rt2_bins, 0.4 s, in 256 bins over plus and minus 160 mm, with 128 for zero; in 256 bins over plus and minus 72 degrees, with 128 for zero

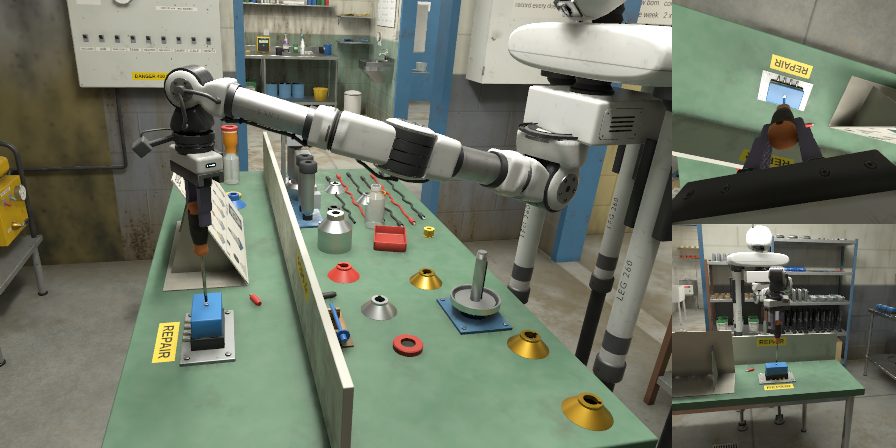R 915 -60 259, 0 0 -100, 38 -93 0, 31. Base. Camera 952 825 608, -29 -88 -38, -95 30 3

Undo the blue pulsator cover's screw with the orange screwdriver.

0 129 128 128 127 128 39 206 128 128 128
